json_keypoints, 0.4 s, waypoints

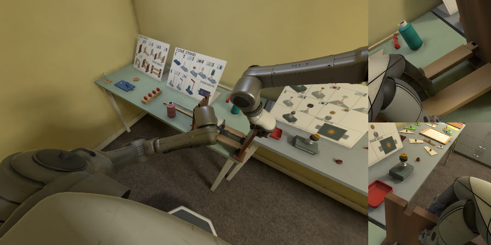R 569 -119 179, 30 2 -95, -12 -99 -6, 6, tips 17 39 134, 25 62 135, 7 61 134, -11 61 131. L 558 25 64, -4 -13 -99, -98 20 1, 30, tips 15 -28 134, 25 -74 135, 6 -75 135, -11 -75 131. Base. Head 23 49. Camera 128 31 613, 60 26 -75, 39 -92 0
{"right": {"points": [533.3, -121.4, 293.2, 570.7, -106.2, 179.5, 567.6, -132.1, 178.0], "thumb": [16.6, 39.0, 134.4], "index": [24.9, 61.6, 135.0], "middle": [6.5, 61.0, 134.4], "ring": [-11.1, 60.5, 130.5]}, "left": {"points": [562.6, 40.6, 182.8, 533.3, 29.5, 64.3, 582.6, 19.7, 63.7], "thumb": [14.9, -28.1, 134.0], "index": [24.7, -74.3, 134.7], "middle": [6.4, -74.8, 134.6], "ring": [-11.0, -74.8, 130.5]}, "base": [0.0, 0.0, 0.000], "head": [0.405, 0.847]}

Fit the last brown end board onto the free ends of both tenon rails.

{"right": {"points": [533.4, -118.6, 288.7, 571.1, -102.3, 175.1, 567.8, -129.7, 173.5], "thumb": [16.6, 38.0, 134.4], "index": [24.9, 62.7, 135.1], "middle": [7.4, 61.0, 134.4], "ring": [-11.1, 61.1, 131.0]}, "left": {"points": [562.7, 40.0, 181.5, 532.4, 31.3, 62.8, 583.6, 21.1, 62.0], "thumb": [14.8, -27.4, 133.5], "index": [24.7, -75.5, 134.7], "middle": [6.5, -75.8, 134.7], "ring": [-11.0, -75.3, 131.1]}, "base": [-0.1, -0.1, 0.000]}
